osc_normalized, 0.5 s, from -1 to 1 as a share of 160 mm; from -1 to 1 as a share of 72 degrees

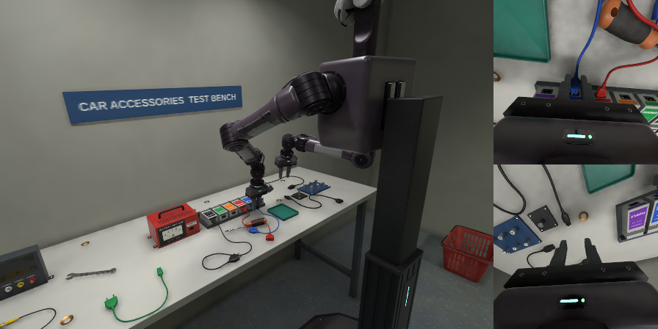R 519 -87 152, 23 -6 -97, 26 97 0, 34. L 499 128 40, 14 0 -99, -4 100 -1, 18. Base. Camera -402 769 610, 80 -53 -29, -57 -82 -5

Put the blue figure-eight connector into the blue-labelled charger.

[0.000, 0.000, 0.000, 0.000, 0.000, 0.000, 0.38, 0.060, 0.002, -0.002, 0.000, 0.000, 0.000, 1.00, 0.000, 0.000, 0.000]
